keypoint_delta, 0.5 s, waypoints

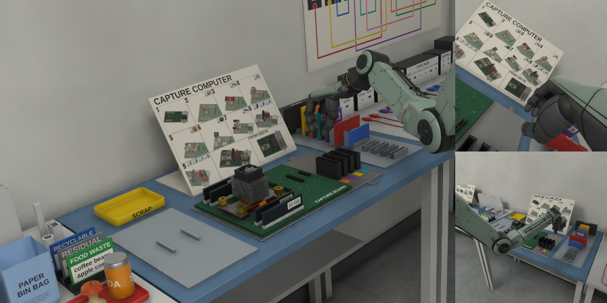R 204 586 1642, -20 97 10, -63 -21 75, 22, tips 19 35 148, 31 76 150, 9 77 150, -13 48 80. Base. Camera 1493, -4 36 93, 99 11 0

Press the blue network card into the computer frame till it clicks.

R648505582475496518482490510t500501501i500500500m500500500r500500500 B500500500
